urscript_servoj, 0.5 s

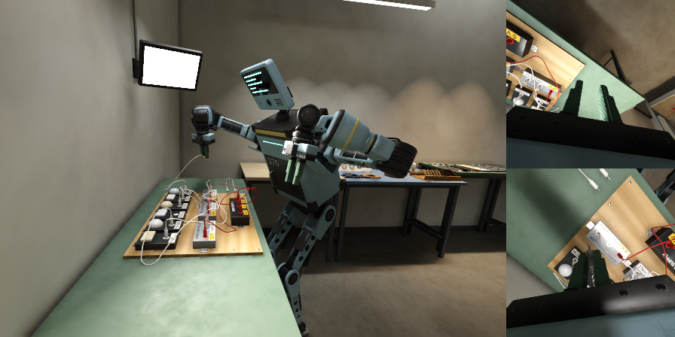R joints 137 41 -97 106 112 -101 31, 441 -206 221, -15 -11 -98, -57 82 0, 11. L joints 150 89 -97 127 -81 102 -139, 367 419 244, 21 1 -98, -3 100 0, 27. Torso joints 414. Base. Camera 880 1024 443, -50 -84 -21, -86 50 5
servoj([2.3846, 0.7187, -1.6953, 1.8582, 1.9583, -1.7683, 0.5339]) # right
rq_move(230) # right
servoj([2.6171, 1.5539, -1.6975, 2.2235, -1.4099, 1.7776, -2.4307]) # left
rq_move(193) # left
set_torso([0.414])
set_base([0.000, 0.000, 0.0000])

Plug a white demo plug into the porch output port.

servoj([2.3154, 0.6445, -1.5544, 1.8685, 1.8374, -1.5818, 0.1595]) # right
rq_move(255) # right
servoj([2.6163, 1.5533, -1.6985, 2.2228, -1.4104, 1.7765, -2.4311]) # left
